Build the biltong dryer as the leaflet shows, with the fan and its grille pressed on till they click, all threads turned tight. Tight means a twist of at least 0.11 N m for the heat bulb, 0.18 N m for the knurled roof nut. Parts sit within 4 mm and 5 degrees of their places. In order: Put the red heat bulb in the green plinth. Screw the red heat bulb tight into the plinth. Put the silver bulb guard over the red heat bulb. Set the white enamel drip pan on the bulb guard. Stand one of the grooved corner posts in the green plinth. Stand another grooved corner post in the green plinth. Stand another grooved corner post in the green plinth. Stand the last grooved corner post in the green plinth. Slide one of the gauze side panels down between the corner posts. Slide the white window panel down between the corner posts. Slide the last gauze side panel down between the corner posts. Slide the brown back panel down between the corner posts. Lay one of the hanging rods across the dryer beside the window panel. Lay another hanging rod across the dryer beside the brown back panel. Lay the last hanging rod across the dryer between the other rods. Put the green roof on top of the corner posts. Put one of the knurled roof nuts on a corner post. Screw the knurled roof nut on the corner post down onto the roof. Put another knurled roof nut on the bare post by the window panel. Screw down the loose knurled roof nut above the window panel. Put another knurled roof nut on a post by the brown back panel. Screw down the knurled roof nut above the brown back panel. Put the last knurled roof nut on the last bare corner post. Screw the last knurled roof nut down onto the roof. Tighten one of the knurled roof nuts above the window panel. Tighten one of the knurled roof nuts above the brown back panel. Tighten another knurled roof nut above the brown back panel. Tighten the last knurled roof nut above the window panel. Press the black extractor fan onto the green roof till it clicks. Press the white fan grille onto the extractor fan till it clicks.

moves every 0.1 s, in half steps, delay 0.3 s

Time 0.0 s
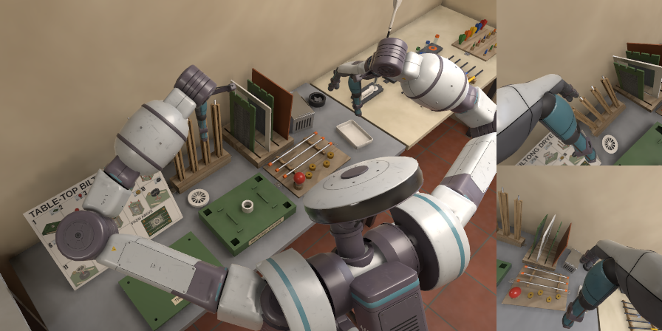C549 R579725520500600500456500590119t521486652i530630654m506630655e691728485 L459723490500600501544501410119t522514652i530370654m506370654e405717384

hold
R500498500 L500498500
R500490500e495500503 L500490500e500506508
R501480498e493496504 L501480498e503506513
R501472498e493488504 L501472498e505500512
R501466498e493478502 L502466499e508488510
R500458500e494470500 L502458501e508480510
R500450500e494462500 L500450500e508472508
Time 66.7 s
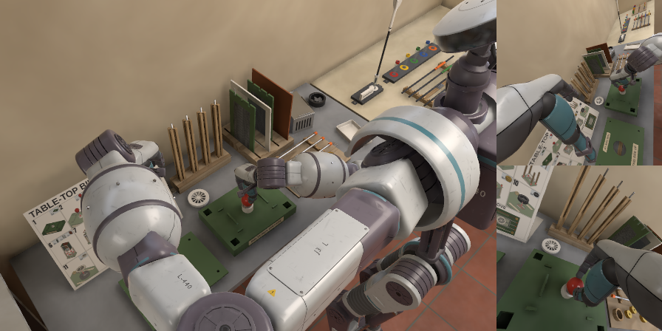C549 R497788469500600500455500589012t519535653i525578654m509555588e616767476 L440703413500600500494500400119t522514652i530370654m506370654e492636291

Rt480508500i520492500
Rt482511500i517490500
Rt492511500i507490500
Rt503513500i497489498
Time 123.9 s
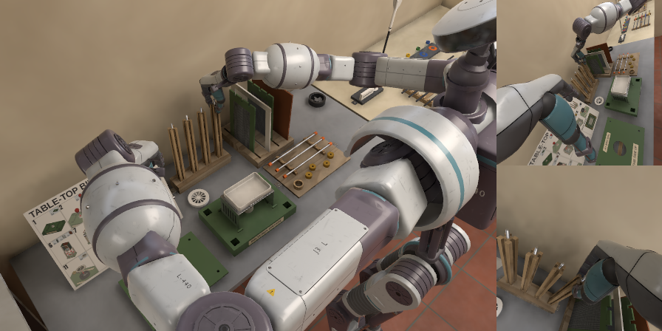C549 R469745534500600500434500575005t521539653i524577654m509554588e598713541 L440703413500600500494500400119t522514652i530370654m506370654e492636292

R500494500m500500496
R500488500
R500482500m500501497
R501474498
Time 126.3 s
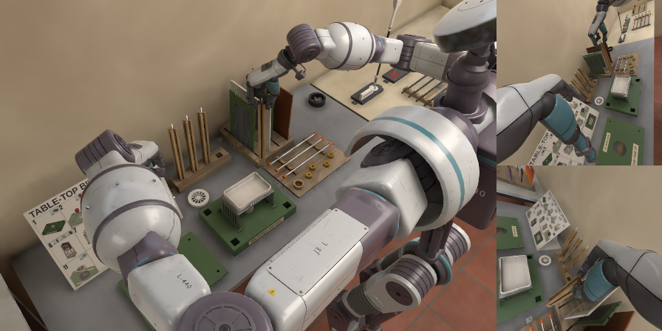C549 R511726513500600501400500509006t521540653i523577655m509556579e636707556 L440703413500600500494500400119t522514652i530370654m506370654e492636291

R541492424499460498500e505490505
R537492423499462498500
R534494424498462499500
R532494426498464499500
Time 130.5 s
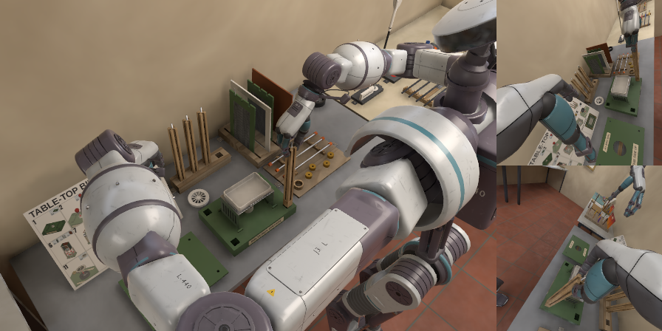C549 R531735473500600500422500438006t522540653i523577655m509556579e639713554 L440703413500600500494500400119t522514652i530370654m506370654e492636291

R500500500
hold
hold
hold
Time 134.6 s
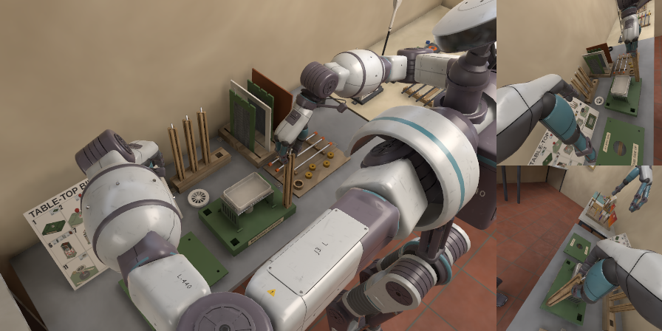C549 R530743472500600500422500438007t523539653i524576655m509556578e640717552 L440703413500600500494500400119t522514652i530370654m506370654e492636291

R500518500t501518495i502484495
R500514500t501519494i503482494
Rt501520494i503481494
R500510500
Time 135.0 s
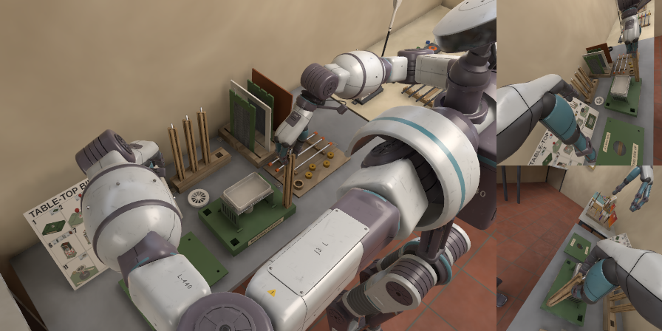C549 R531744472500600500422500438007t523539653i524576654m509556578e641717551 L440703413500600500494500400119t522514652i530370654m506370654e492636291

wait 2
R500500500
hold
R498502501
hold
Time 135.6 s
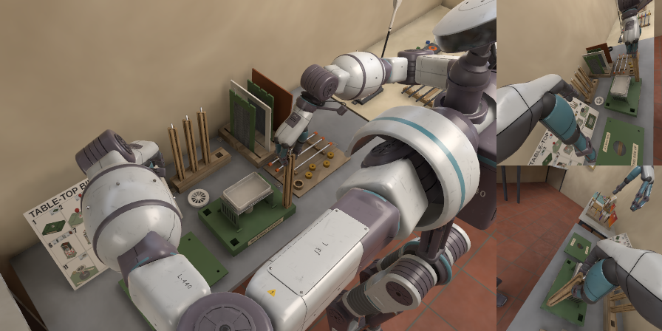C549 R531744472500600500422500438007t523539653i524576655m509556578e641718551 L440703413500600500494500400119t522514652i530370654m506370654e492636292

R500502500
hold
R500500500
hold
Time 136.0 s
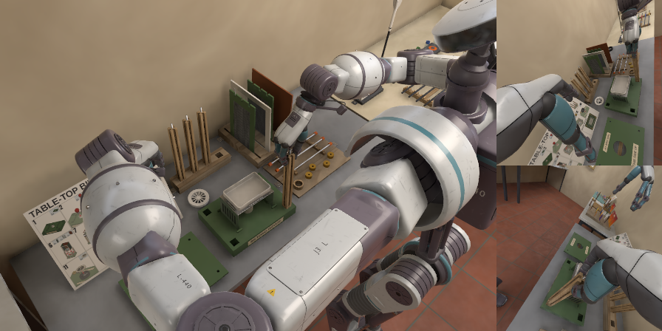C549 R530744472500600500422500438007t523539653i524576655m509556578e641718551 L440703413500600500494500400119t522514652i530370654m506370654e492636291

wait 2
Rt500519495
Rt500509498i501491498
Rt500500499i500500501
Rt500499500i500501500
hold
Rt500499500i500500499
Ri500501500
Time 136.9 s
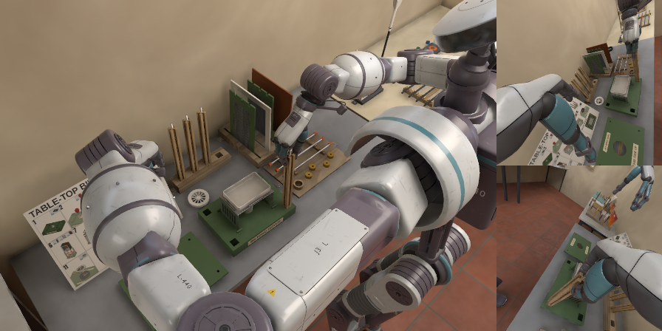C549 R530744472500600500422500438008t522538653i523577655m509556578e641718551 L440703413500600500494500400119t522514652i530370654m506370654e492636291

Rt500495499i499505499m500499501
Rt500491499i499509499m500498505
Rt500489500i499511500m500498509
Rt499493500m500499511
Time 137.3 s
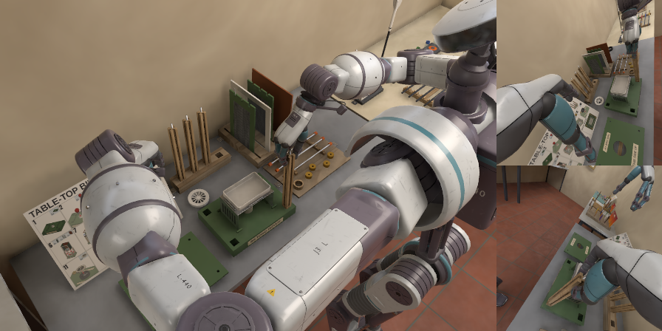C549 R530744472500600500422500438011t522536653i523579655m509556578e641718551 L440703413500600500494500400119t522514652i530370654m506370654e492636291

hold
Rm500500505
R500494500
R500484500m500500502
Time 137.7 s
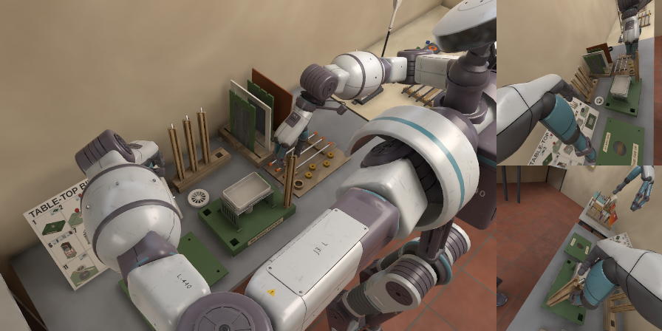C549 R530744472500600500422500438026t522526653i522590655m509554589e641718551 L440703413500600500494500400119t522514652i530370654m506370654e492636291

R500464500
R500442500
R500430500
R498432501500502500500
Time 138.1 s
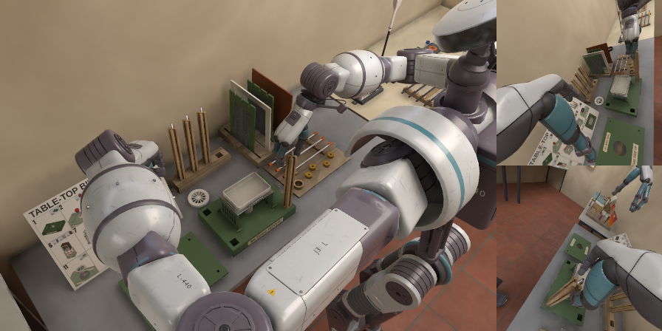C549 R530742472500600500422500438027t521525653i522591655m509554592e640717551 L440703413500600500494500400119t522514652i530370654m506370654e492636291

R487452509501508498500
R474474520500516500500
R452492535500528500500
R431500550500540500500
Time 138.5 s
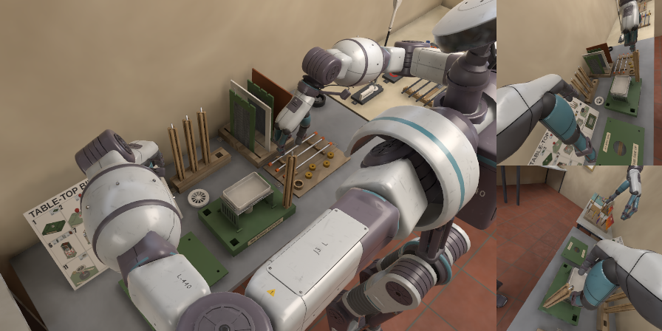C549 R530729472500600500421500439027t521525653i522591655m509554593e636711554 L440703413500600500494500400119t522514652i530370654m506370654e492636291

R414500562502552501500
R401498571502560501500
R394498574502564501500
R393498576502564501500
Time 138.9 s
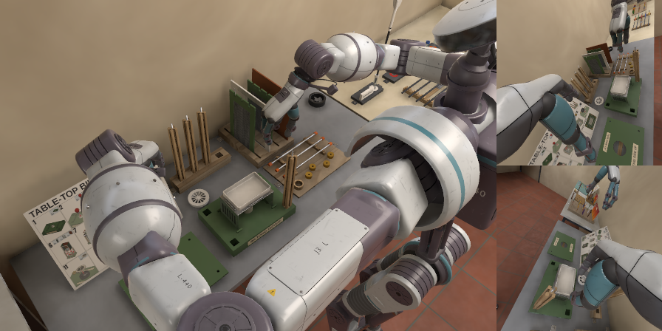C549 R520727480501600499410500457027t521525653i522591655m509554593e631710554 L440703413500600500494500400119t522514652i530370654m506370654e492636291

R395500576504564501500
R395498576503564503500e425490478
R393498576505564503500
R393498578506564502500
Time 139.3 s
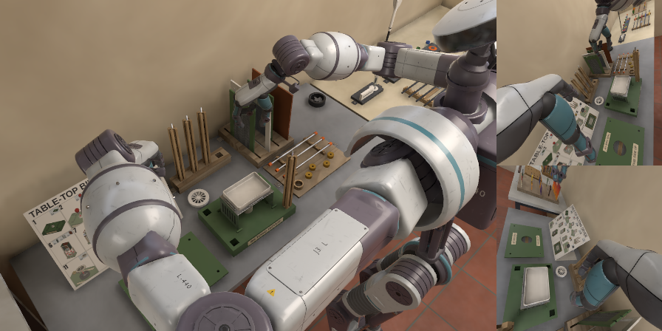C549 R499726495502600499400502500027t521525653i522591655m509554593e620710551 L440703413500600500494500400119t522514652i530370654m506370654e492636291

R393500576504564501500
R396498574504562501500
R409500563504554501500e417476462
R427502551506544502500e432476468
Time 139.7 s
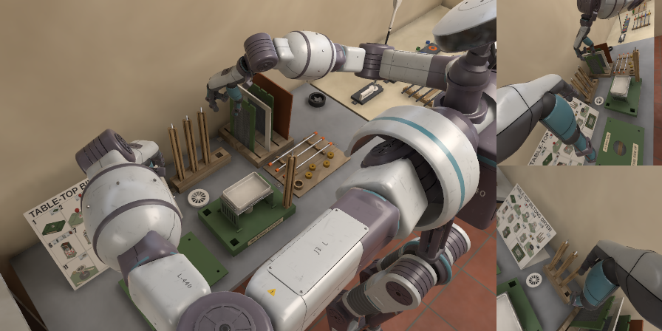C549 R477726510502600499410502543027t521525653i522591655m509554593e603708546 L440703413500600500494500400119t522514652i530370654m506370654e492636292

R451510537505530503500e457486476
R474522520503518503500
R491522510
hold
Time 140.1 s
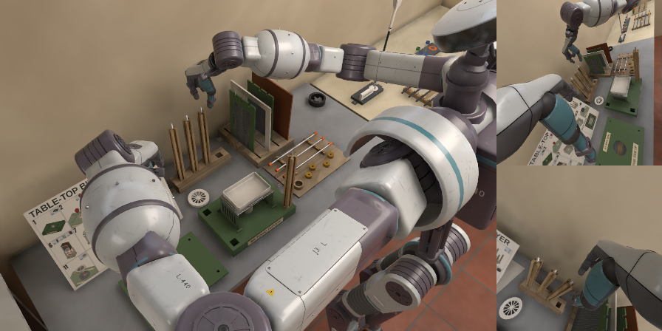C549 R460726522502600499430502571027t521525653i522591655m509554593e586704538 L440703413500600500494500400119t522514652i530370654m506370654e492636292

hold
hold
hold
R499518502
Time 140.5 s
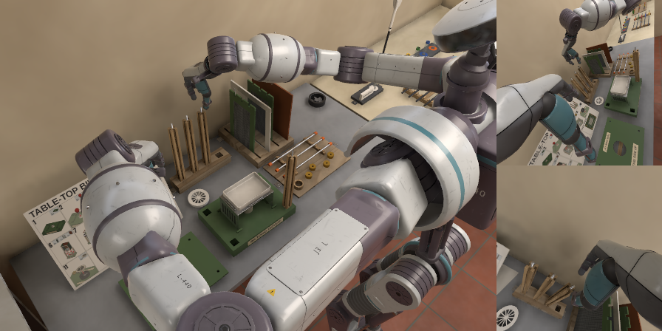C549 R458729524500600500434501575027t521525653i522591655m509554593e584704535 L440703413500600500494500400119t522514652i530370654m506370654e492636292

R499536504
R499558502
R499564502
R500556500
R500540500
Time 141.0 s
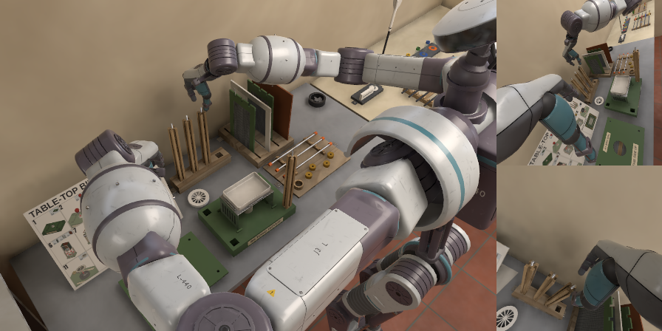C549 R458733524500600500433500575027t521525653i522591655m509554593e584706535 L440703413500600500494500400119t522514652i530370654m506370654e492636291

R500520500e504504501
hold
hold
hold
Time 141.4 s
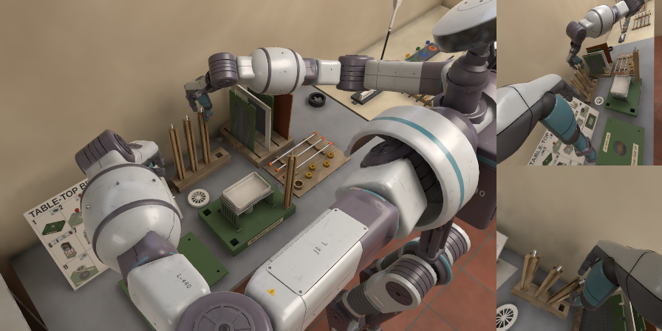C549 R458744525501600500433500575027t521525653i522591655m509554593e586711533 L440703413500600500494500400119t522514652i530370654m506370654e492636291

Rt500502501i500496500
Rt500504501i500494500
Rt500504500
Rt500505500i501494500
Rt500505500i501494500
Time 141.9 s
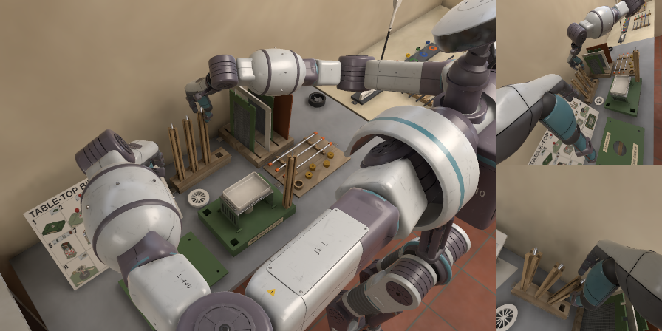C549 R458745525500600500433500575026t521526653i522590655m509554593e587711534 L440703413500600500494500400119t522514652i530370654m506370654e492636291

Ri501494500
Rt500505500i501494500
Rt500505500i501494500
Rt499505500i500495500
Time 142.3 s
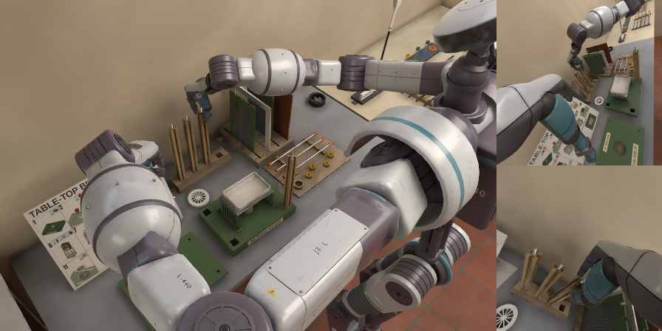C549 R458745525500600500433500575017t522531653i523582655m509554593e587711534 L440703413500600500494500400119t522514652i530370654m506370654e492636291

Rt500501500i500499500
Rt501508498i501492498m500500499
R500502500t502515496i502485495m500500496
Rt502520494i503480493
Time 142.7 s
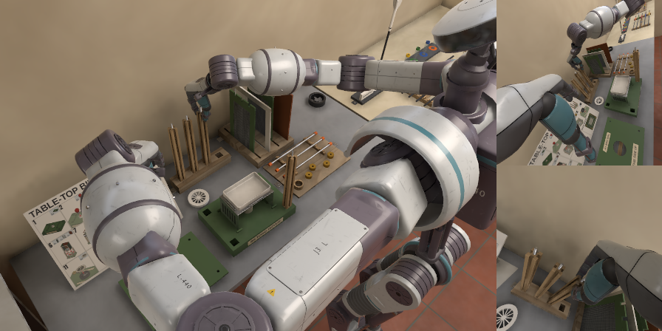C549 R458745525500600500433500575010t521535654i524577655m509554593e587711534 L440703413500600500494500400119t522514652i530370654m506370654e492636291

Rm500500496
Rt502521494i504480493m500500496
Rt502520494m500500496
Rm500500496
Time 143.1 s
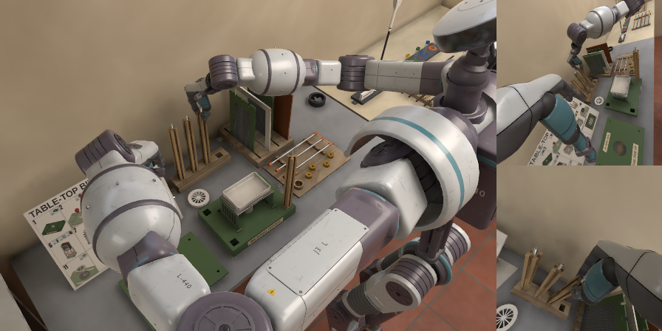C549 R458745525500600500433500575007t522537653i524575655m509554589e587711534 L440703413500600500494500400119t522514652i530370654m506370654e492636292

hold
R500500500500500500500m500500496
R500498500
R500494500m500500496
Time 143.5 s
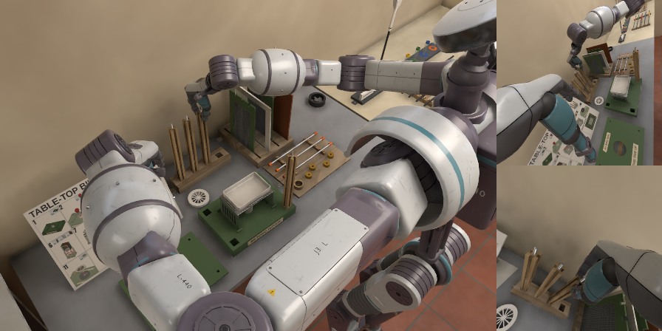C549 R458745525500600500434500575007t522538653i525575655m509554584e587711534 L440703413500600500494500400119t522514652i530370654m506370654e492636291

R498488499
R498480499m500501498
R500470500
R501460498
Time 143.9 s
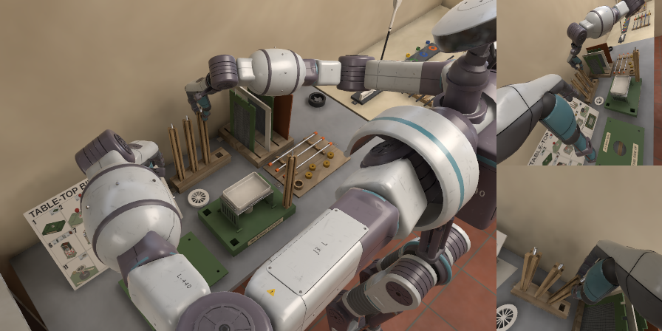C549 R458745525500600500434500575007t522538653i525575655m509554580e587711534 L440703413500600500494500400119t522514652i530370654m506370654e492636292

R501448498
R502440494
R502434492e489470510
R506436485e488468507
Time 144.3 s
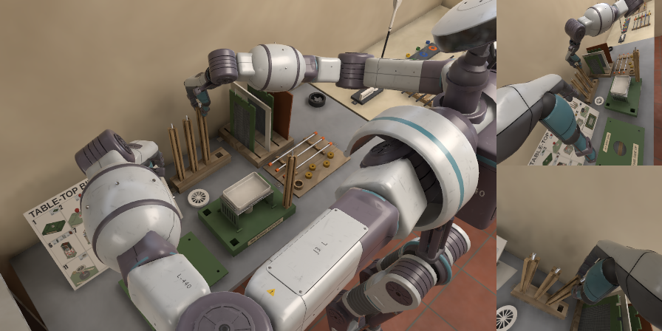C549 R458738525500600500434500575007t522538653i525575655m509555579e586709534 L440703413500600500494500400119t522514652i530370654m506370654e492636291

R508432475e484468504
R512432462500502500500e482474499 L500500500
R516436446e480472499
R520446431e481452510
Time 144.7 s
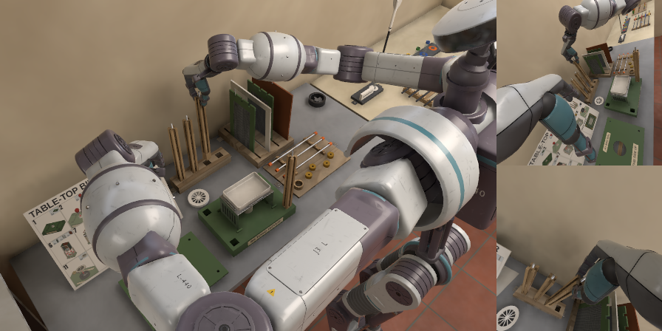C549 R459725522500600500434500575007t521538653i525575655m509555579e584704536 L440703413500600500494500400119t522514652i530370654m506370654e492636291

R523450419501502498500t504520494m500501500e482422520
R530460411501504498500e481404524
R532466403e479398517
R533472399498504499500e475396508
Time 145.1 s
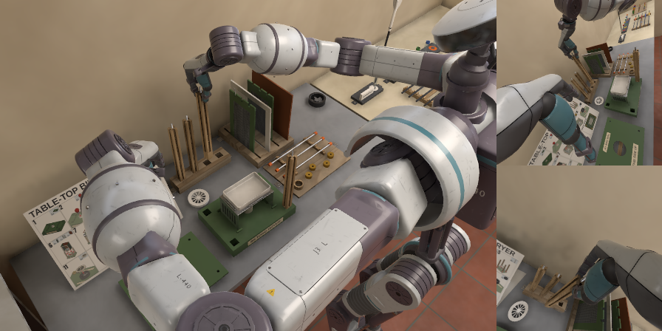C549 R462713510499600500434499575007t521538653i525575655m509555579e580697536 L440703413500600500494500400119t522514652i530370654m506370654e492636292

R532472395498504499500e469390498
R534474393499504498500e464386488
R534474393499504498500e460380479
R532474393e461374469
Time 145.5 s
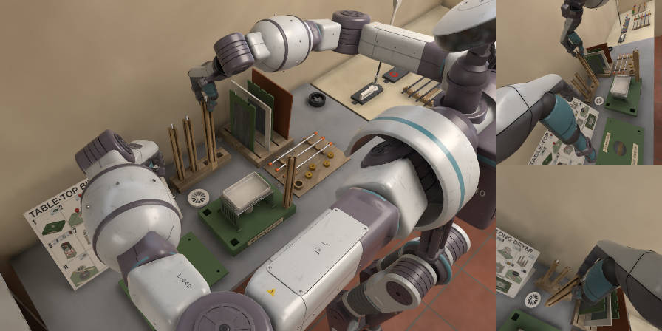C549 R469706491499600501436499577007t521538653i525575655m509556579e576678540 L440703413500600500494500400119t522514652i530370654m506370654e492636291

R532476393499504498500e460372456
R532480395t505520494e460378446
R533486399498504499500e459418444
R529498404e458468446
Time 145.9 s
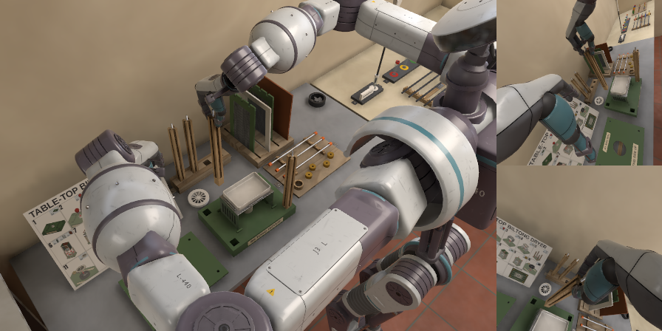C549 R475702469499600501438499578007t521538653i525575655m509556579e569654536 L440703413500600500494500400119t522514652i530370654m506370654e492636292

R527510414498502499500e457502450
R521526427501502498500e461516453
R518544439e465526460
R514560454500502500500e473534468
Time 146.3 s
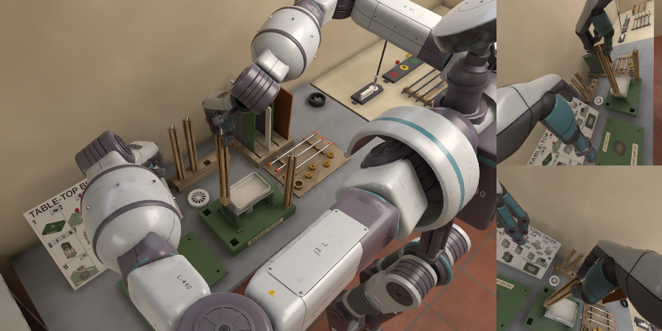C549 R482700449499600500440499580007t522538653i525575655m509556579e561638526 L440703413500600500494500400119t522514652i530370654m506370654e492636292

R511572466498502499500e478550480
R507576479e485564488
R505576489
R501564496e495556495
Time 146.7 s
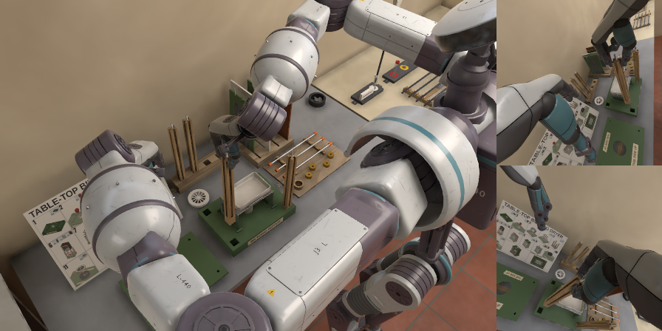C549 R485710437500600501441499581007t522538653i525575655m509556579e554642517 L440703413500600500494500400119t522514652i530370654m506370654e492636292

R501554498e501564498
R501542498e502562501
R502530499e502540501
R502516501
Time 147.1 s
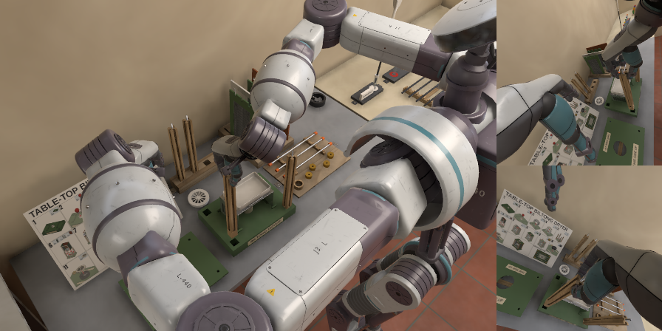C549 R486724435500600500442500581007t522538653i525575655m509556579e551654515 L440703413500600500494500400119t522514652i530370654m506370654e492636291

R500508500
R500504500
hold
hold
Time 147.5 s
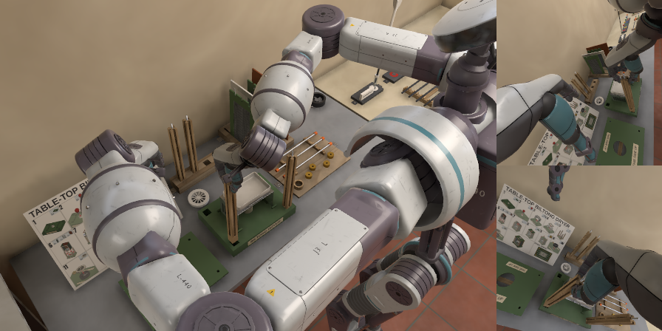C549 R486729435500600500441500581007t522538653i525575655m509556579e552663516 L440703413500600500494500400119t522514652i530370654m506370654e492636291

hold
hold
hold
R501502498502500501500
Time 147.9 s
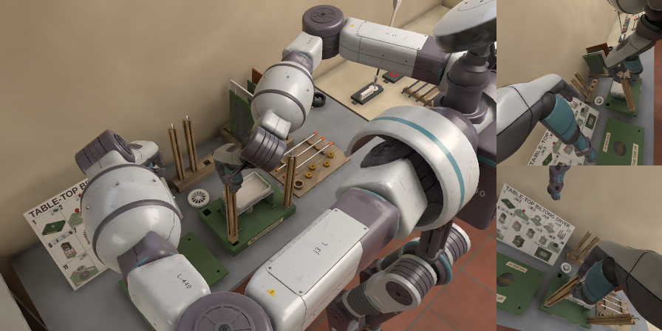C549 R486730435500600500441500581007t522538653i525575655m509556579e552663515 L440703413500600500494500400119t522514652i530370654m506370654e492636291

R501504498
R501510496504500499500e496514493
R503512497e498528493
R503516495502500499500e500536494
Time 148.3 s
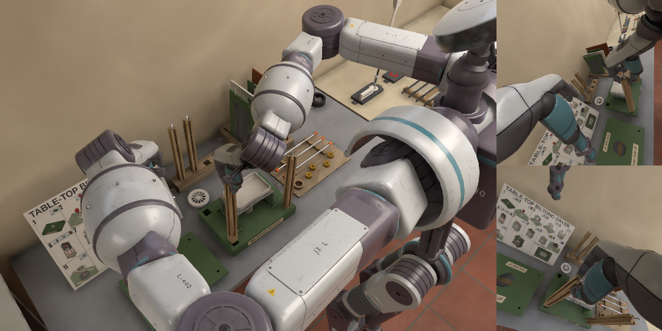C549 R486730435500600501441500581007t522538653i525575655m509556579e552663515 L440703413500600500494500400119t522514652i530370654m506370654e492636291

R502514499e502532494
R501512498502500501500e499522496
R500510500
hold
